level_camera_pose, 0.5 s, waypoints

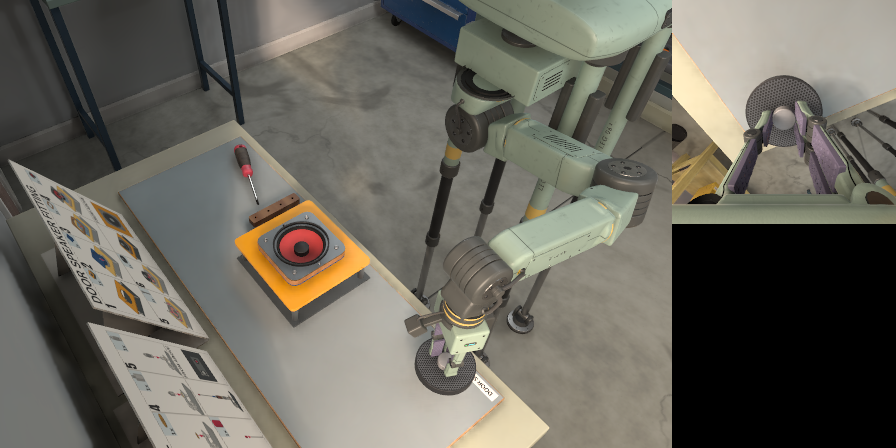R 190 839 438, 0 100 1, -19 -1 98, 27. Base. Camera 921, 0 75 66, 100 0 0
R547710360500600501481499598027 B500500500

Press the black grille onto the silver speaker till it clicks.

R512695392500600501474499597024
